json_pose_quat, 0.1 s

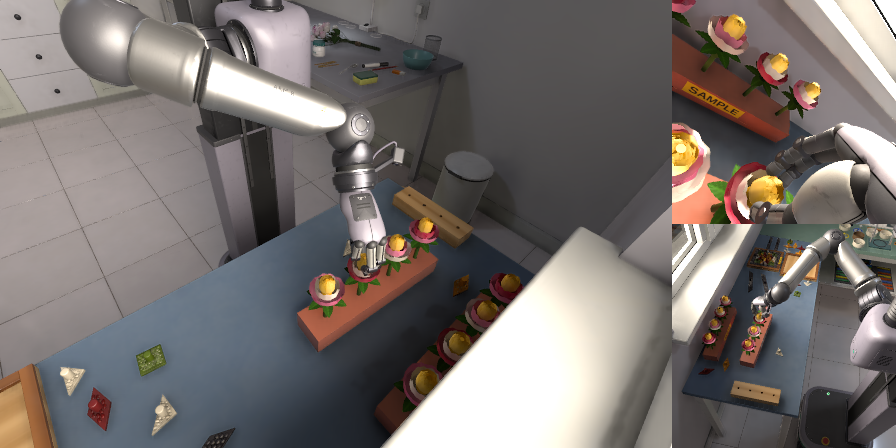R 516 -144 143, 0 1 -100, 89 -45 0, 22, tips 13 21 105, 20 56 106, 6 56 105, -8 34 49. Base. Camera 723 -423 549, -51 50 -70, 66 75 6
{"arm": {"position": [0.516, -0.144, 0.143], "rotation": [0.003, -0.850, -0.526, -0.002], "gripper": 0.022, "thumb": [0.013, 0.021, 0.105], "index": [0.020, 0.056, 0.106], "middle": [0.006, 0.056, 0.105], "ring": [-0.008, 0.034, 0.049]}, "base": [0.000, 0.000, 0.000]}

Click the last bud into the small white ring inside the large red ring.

{"arm": {"position": [0.517, -0.144, 0.148], "gripper": 0.036, "thumb": [0.013, 0.014, 0.105], "index": [0.020, 0.065, 0.106], "middle": [0.006, 0.064, 0.105], "ring": [-0.008, 0.034, 0.052]}}
